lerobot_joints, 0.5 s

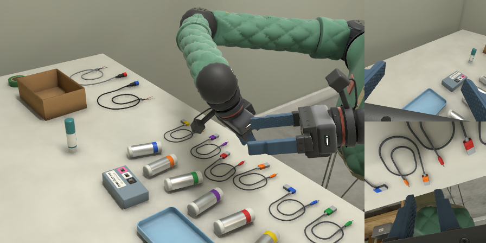R joints 96 -2 -86 96 -55 104 72, 485 263 90, -44 -25 -86, 50 -86 0, 27. L joints 59 125 -49 141 53 -16 -130, 518 533 276, 97 -12 -22, -16 -97 -18, 110. Torso joints 483. Camera 633 1162 651, 2 -87 -49, -100 -3 2
{"right_j1.pos": 96.0, "right_j2.pos": -1.8, "right_j3.pos": -85.7, "right_j4.pos": 96.2, "right_j5.pos": -55.1, "right_j6.pos": 103.5, "right_j7.pos": 72.3, "right_grip.pos": 25, "left_j1.pos": 59.2, "left_j2.pos": 125.4, "left_j3.pos": -49.2, "left_j4.pos": 141.2, "left_j5.pos": 53.1, "left_j6.pos": -16.3, "left_j7.pos": -129.7, "left_grip.pos": 100, "t1.pos": 482.6}

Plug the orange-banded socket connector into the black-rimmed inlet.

{"right_j1.pos": 96.8, "right_j2.pos": -0.6, "right_j3.pos": -90.9, "right_j4.pos": 100.7, "right_j5.pos": -55.6, "right_j6.pos": 97.1, "right_j7.pos": 72.6, "right_grip.pos": 25, "left_j1.pos": 59.5, "left_j2.pos": 125.2, "left_j3.pos": -49.5, "left_j4.pos": 141.2, "left_j5.pos": 52.8, "left_j6.pos": -16.4, "left_j7.pos": -129.6, "left_grip.pos": 100, "t1.pos": 484.3}
